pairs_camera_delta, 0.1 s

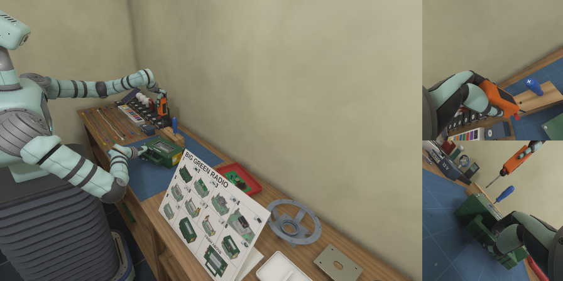R -351 94 1166, 22 62 75, 57 -71 41, 13, tips 12 27 104, 15 53 105, 4 53 105. L -290 -216 1242, -6 85 52, -52 42 -74, 37, tips 6 -16 107, 23 -66 109, 1 -66 112. Base. Camera 738, 4 -86 -51

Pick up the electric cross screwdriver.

R: position x=+0 y=+0 z=-1 rotation rx=+0.2 ry=+0.2 rz=+0.0 grip=-13 thumb thumb_x=+3 thumb_y=+21 thumb_z=-9 index index_x=+2 index_y=-17 index_z=-6 middle middle_x=+0 middle_y=-10 middle_z=-4 | L: position x=-6 y=+5 z=-12 rotation rx=-0.7 ry=+7.5 rz=+5.0 grip=-15 thumb thumb_x=+4 thumb_y=-36 thumb_z=-10 index index_x=-1 index_y=+13 index_z=-2 middle middle_x=+1 middle_y=+14 middle_z=-2 | base forward=+0 left=+0 turn_left=+0.0
